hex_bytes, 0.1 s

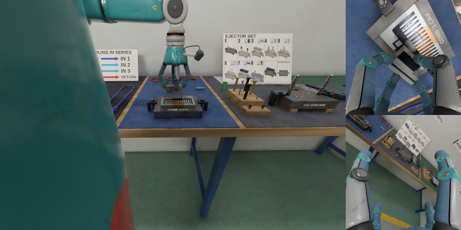R 413 -101 -197, 3 33 94, 100 5 -5, 126, tips 0 -73 123, 72 0 123, 0 72 123, -72 0 123. L 8 142 438, 0 100 0, 13 0 -99, 34, tips 0 32 123, 30 0 123, 0 -16 123, -37 0 123. Base. Head 58 32. Camera 228, 0 53 85, 100 0 0

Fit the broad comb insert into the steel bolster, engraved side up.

8008008008008008000008008008008008008008008008008008008008038188367F47FD826D98800800800800800800800800800800800800800800800800800
